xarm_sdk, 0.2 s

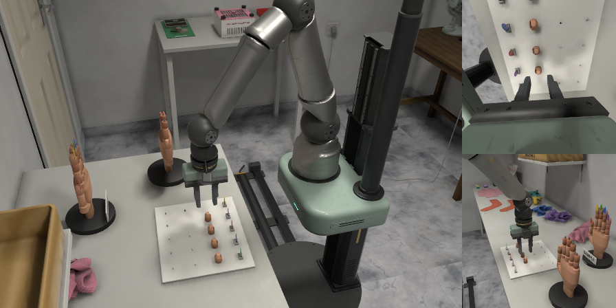R 414 130 76, 0 0 -100, 100 -3 0, 34. Camera 561 989 841, -20 -79 -58, -97 24 0
arm.set_servo_cartesian([414.4, 130.4, 75.6, -179.9, -0.1, 88.1])
arm.set_gripper_position(261)

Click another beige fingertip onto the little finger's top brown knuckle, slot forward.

arm.set_servo_cartesian([413.5, 133.9, 67.7, -179.9, -0.3, 88.1])
